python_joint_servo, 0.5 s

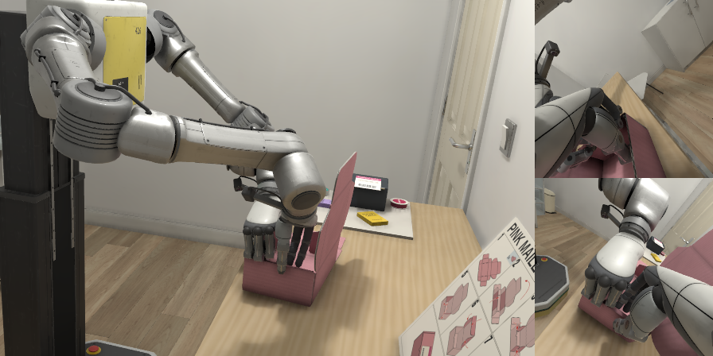R joints 53 61 -61 93 112 -61 -57, 600 -264 80, -8 2 -100, 4 100 1, 16, tips 15 26 133, 25 57 136, 7 60 134, -11 64 131. L joints 54 6 -68 85 53 -46 -13, 546 -255 49, 15 -18 -97, 3 98 -18, 0, tips 14 -21 134, 19 -37 78, 3 -36 78, -11 -35 72. Torso joints 811. Base. Camera 753 -1254 559, -19 94 -30, 97 23 9
right.servo_j([0.924, 1.073, -1.058, 1.628, 1.949, -1.069, -0.993])
right.gripper.move(0.016)
right.move_thumb(0.015, 0.026, 0.133)
right.move_index(0.025, 0.057, 0.136)
right.move_middle(0.007, 0.060, 0.134)
right.move_ring(-0.011, 0.064, 0.131)
left.servo_j([0.945, 0.110, -1.186, 1.481, 0.916, -0.799, -0.219])
left.gripper.move(0.000)
left.move_thumb(0.014, -0.021, 0.134)
left.move_index(0.019, -0.037, 0.078)
left.move_middle(0.003, -0.036, 0.078)
left.move_ring(-0.011, -0.035, 0.072)
torso.move(0.811)
base.move(0.000, 0.000, 0.000)

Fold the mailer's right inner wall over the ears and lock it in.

right.servo_j([0.855, 1.115, -0.952, 1.598, 2.049, -1.018, -1.193])
right.gripper.move(0.028)
right.move_thumb(0.014, 0.027, 0.134)
right.move_index(0.025, 0.071, 0.136)
right.move_middle(0.007, 0.071, 0.135)
right.move_ring(-0.011, 0.071, 0.131)
left.servo_j([0.935, 0.103, -1.202, 1.444, 0.925, -0.788, -0.240])
left.gripper.move(0.002)
left.move_index(0.024, -0.039, 0.080)
left.move_middle(0.008, -0.040, 0.080)
left.move_ring(-0.011, -0.036, 0.073)
torso.move(0.810)
